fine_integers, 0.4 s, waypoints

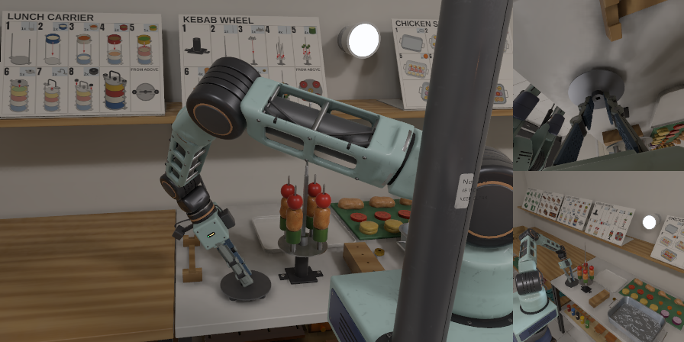R 459 233 43, -4 -50 -87, 100 -8 0, 25. Base. Camera -401 375 603, 93 -18 -32, -19 -98 1
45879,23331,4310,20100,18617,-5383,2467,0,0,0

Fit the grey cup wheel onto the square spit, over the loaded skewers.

46570,23182,19672,20165,18691,-5175,1299,0,-6,-1
